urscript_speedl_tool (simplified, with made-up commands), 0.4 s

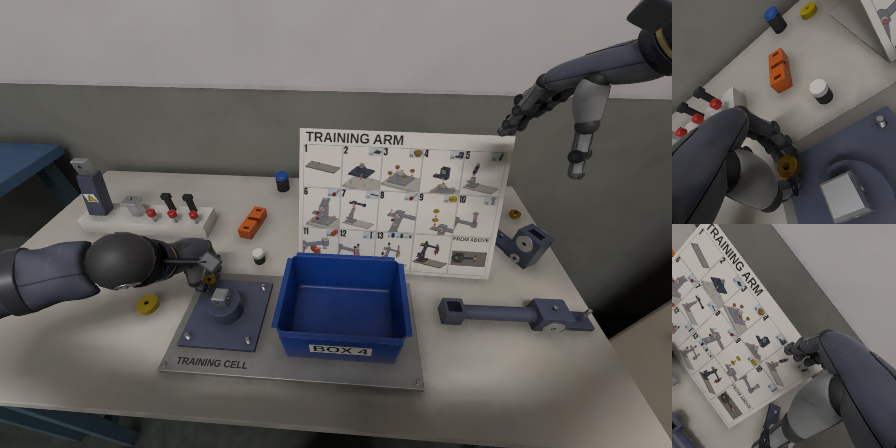R 276 193 349, 0 100 0, -31 0 95, 96, tips 15 -12 123, 21 106 124, 4 106 125, -13 107 122, -28 104 102. L -258 482 332, 0 100 0, -1 0 -100, 19, tips 15 -29 124, 24 -62 126, 6 -63 125, -10 -40 63, -21 -39 57. Base. Head 2 44. Camera 524, 0 70 72, 100 0 0

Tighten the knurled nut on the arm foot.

right: speedl(in_tool([0.000, 0.000, 0.000, 0.00, 0.00, 0.00]), a=5)
right: rq_move(0)
right: set_thumb([0.000, 0.000, 0.000])
right: set_index([0.000, 0.000, 0.000])
right: set_middle([0.000, 0.000, 0.000])
right: set_ring([0.000, 0.000, 0.000])
right: set_little([0.000, 0.000, 0.000])
left: speedl(in_tool([0.001, 0.001, 0.002, -0.01, -0.01, 1.09]), a=5)
left: rq_move(245)
left: set_thumb([-0.001, 0.003, 0.002])
left: set_index([0.000, 0.003, 0.000])
left: set_middle([0.000, -0.002, 0.001])
left: set_ring([0.000, 0.000, -0.011])
left: set_little([0.001, -0.002, -0.006])
set_base([0.000, 0.000, 0.000])
set_head([0.00, 0.00])
